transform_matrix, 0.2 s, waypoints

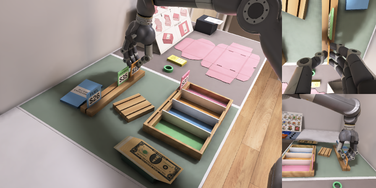R 737 -287 84, 9 -1 -100, 99 -7 9, 1, tips 0 -15 177, 30 10 179, 0 9 179, -30 9 179. Camera 330 522 602, 33 -73 -60, -87 -48 10
matrix: 0.072 0.993 0.093 0.737 0.997 -0.072 -0.009 -0.287 -0.002 0.093 -0.996 0.084; gripper: 0.001; thumb: 0.000 -0.015 0.177; index: 0.030 0.010 0.179; middle: 0.000 0.009 0.179; ring: -0.030 0.009 0.179

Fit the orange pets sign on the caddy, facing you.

matrix: 0.073 0.993 0.092 0.737 0.997 -0.072 -0.009 -0.287 -0.002 0.093 -0.996 0.083; gripper: 0.000; thumb: 0.000 0.003 0.167; index: 0.030 0.002 0.174; middle: 0.000 0.000 0.174; ring: -0.030 0.000 0.174
